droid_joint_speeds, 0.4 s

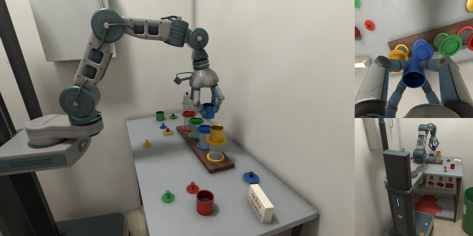R joints 15 -14 23 84 3 64 -42, 685 -59 222, 17 -3 -98, 77 63 12, 46, tips 0 -32 157, 33 0 157, 0 33 157, -33 0 157. Torso joints 586. Camera 453 -749 486, 14 91 -39, 99 -17 -3

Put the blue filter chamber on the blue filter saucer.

[-0.07, -0.07, 0.12, 0.27, 0.01, -0.39, 0.13, 0.80, 0.000, 0.000, 0.000, 0.000, 0.000, 0.000, 0.000, 0.000, 0.000, 0.000, 0.000, 0.000, 0.000]
